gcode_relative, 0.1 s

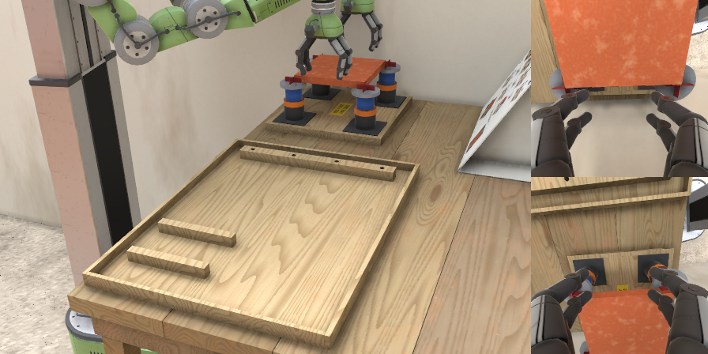R 552 81 983, 0 0 -100, -97 24 0, 84, tips 18 -50 147, 18 50 146, -18 51 146, -18 -51 147. L 604 344 981, 1 0 -100, -97 25 -1, 86, tips 19 51 147, 18 -51 147, -18 -50 147, -18 50 147. Base. Camera 831 -1519 1515, -24 86 -46, 97 25 -5

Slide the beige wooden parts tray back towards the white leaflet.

T1 G91 G1 X8.4 Y-21.6 Z-0.2 A0.0 B0.0 C-3.6 S85.0
T2 G91 G1 X2.2 Y-17.4 Z-0.1 A-0.1 B0.0 C-3.4 S86.5
